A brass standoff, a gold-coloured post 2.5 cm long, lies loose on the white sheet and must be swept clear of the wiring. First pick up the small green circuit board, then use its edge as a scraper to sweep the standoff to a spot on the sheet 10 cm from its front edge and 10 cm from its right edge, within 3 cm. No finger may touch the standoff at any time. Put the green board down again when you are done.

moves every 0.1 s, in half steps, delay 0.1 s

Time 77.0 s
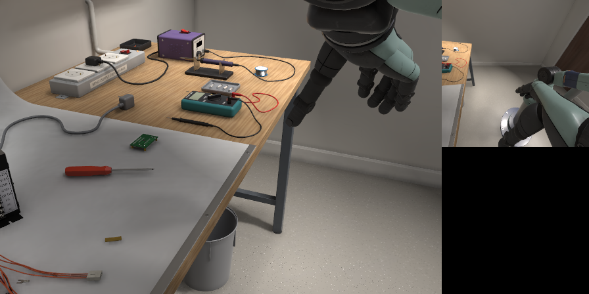C529 R536543360484592535584495554096t515488623i521606624m504606625r487607622l472604602e613514299

hold
Rm500498500
Ri498500500m500481499r500489501l500498501
Ri496500500m500456485r500458494l502476507
Ri495500500m502445462r502437467l506446496
Rm502460457r503450448l507440468
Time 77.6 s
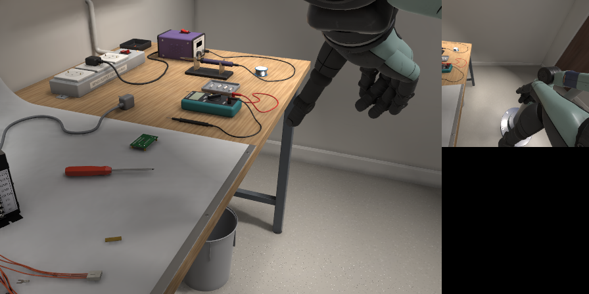C529 R536543360484592535584495554080t515488623i517606624m504560608r488561613l474576609e613514299

Ri498500500m502483470l505463455
Rl501489465
Rm500499494l500500486
Rt500501500i500499500m500500495r500501495l500501494
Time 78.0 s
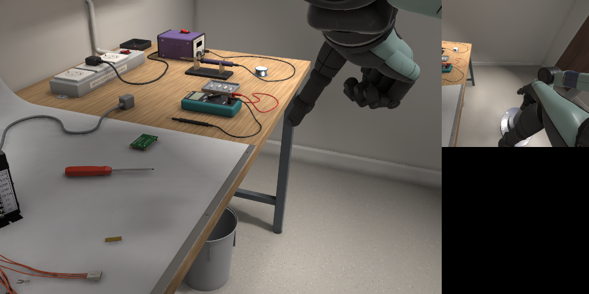C529 R536543361484592535584495554072t515488623i515605624m506543578r490539571l478538563e613514299

R496502506t500512501i500489501
R487504517t500515501i500487501
R470508537503494495500t500513499i500485495
R452514558505484490500t500511493i500486487
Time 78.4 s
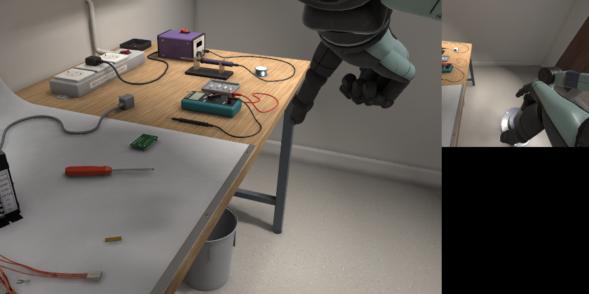C529 R535544363484592535584494554050t515502624i515590624m506543574r490540566l479539560e611514299

R435520577509468482500t500512484i500489484
R422526587513454475500t501512492i500497500r500500499
R415530594515444468500t500514496i501489498m500500497r500500497l500500498e446502522
R414534596515438463500t500501496i500499497m501500500r499500500l501500500e449500525
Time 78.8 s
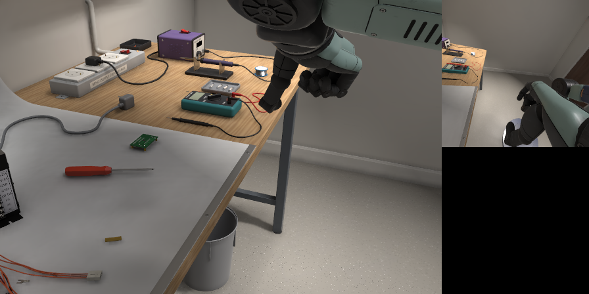C529 R523548377488592537568480570028t516518613i516578616m506543573r490540565l478539559e601515302

R414536596515436461500t500505497i501493495m500500499r500500499l500500499
R413536594514434460500t501512496i502489496m500500497r500501498l500500498
R413538594512434460500t500497501i500501500m500500501r500500501l500500501
R413540594511434458500t500492497i499508498
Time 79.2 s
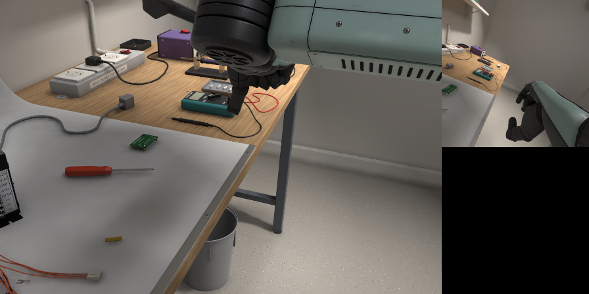C529 R509554393495591541532462587015t516526610i517568609m506543571r490540564l478539558e592515307

R413544594509436459500t500489498m500500503r500500502e447492543
R413546592509436457500e445490550
R415548592507436458500e444486559
R414550590507436458500e442486566
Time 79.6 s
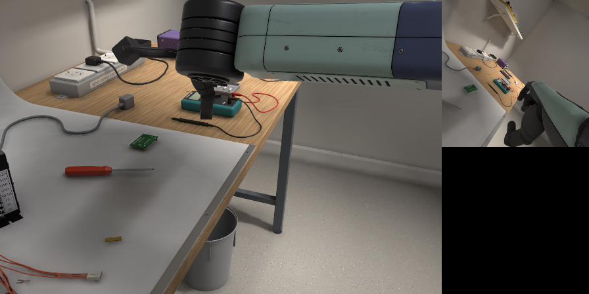C529 R494561409503589545489456589031t516515608i516578608m506543574r490540566l479539560e582514315

R416554589504436456500
R416556589504436456500
R420558590502436455500
R422562589502436455500
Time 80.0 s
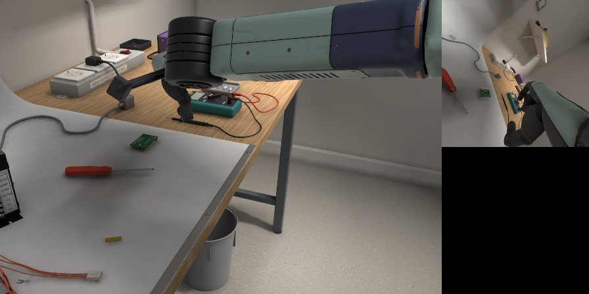C529 R481570424509587549447462576031t516515608i516578608m506543574r490540566l479539560e572511329

R425566590499438454500
R426570588499438452500
R432574588497442454500e444502641
R438580586497448459500e444524628
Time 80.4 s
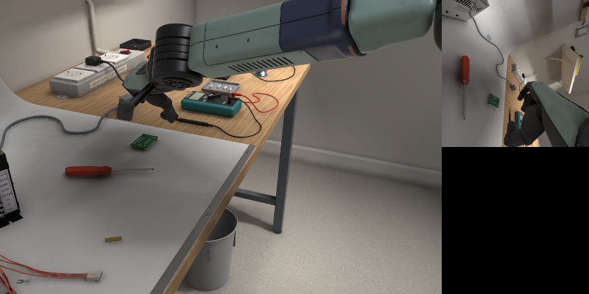C529 R469582439516583553416482552031t516515608i516578608m506543574r490540566l479539560e562510351

R450582578496460470500e447544600
R464582569497472480500e451556569
R481570551e463552540
R492554534e474542517
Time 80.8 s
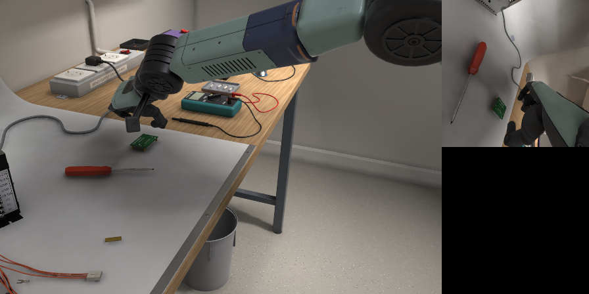C529 R462595451518582555407497536031t516515608i516578608m506543574r490540566l479539560e553518365

R497532518e485524507
R499518509e492512503
R499506503e498504501
Re500502500
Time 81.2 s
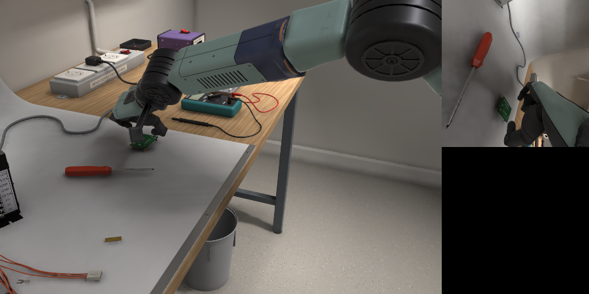C529 R462599454518582555406497535031t516515608i516578608m506543574r490540566l479539560e551521366

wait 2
R494508494
R488518489
R485532488499502498500
R489542493
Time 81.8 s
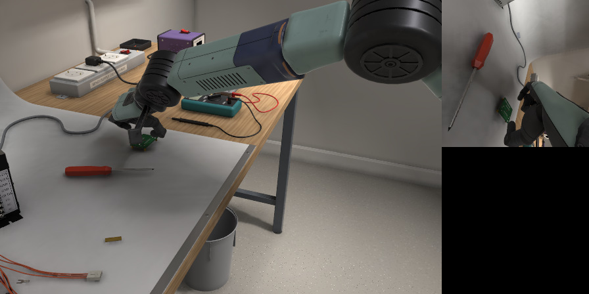C529 R460601453517582555406497535031t516515608i516578608m506543574r490540566l479539560e550524365

R494542500
R497536503
R499528504
R501522504
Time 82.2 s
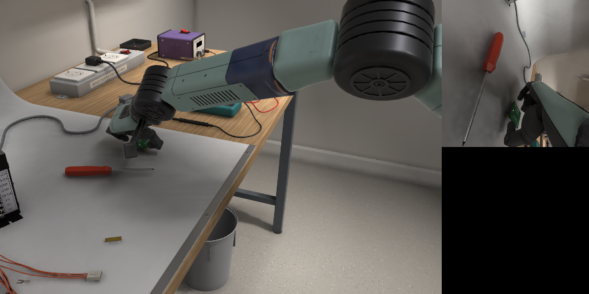C529 R459608452519582555407497536031t516515608i516578608m506543574r490540566l479539560e548528365

hold
hold
hold
Rt501505499i501495499
hold
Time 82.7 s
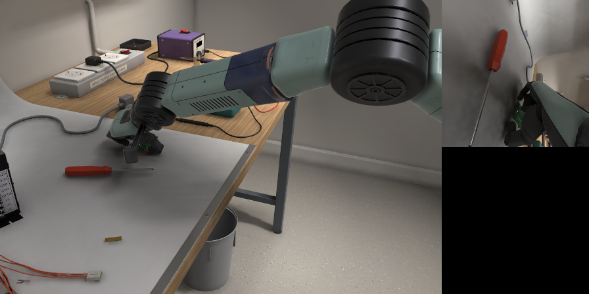C529 R459609453519582554407498536030t515516607i516577608m506543574r490540566l479539560e548529365

Ri501495500
Rt501505500i500495500
Ri500495500
Rt501499500i500499500
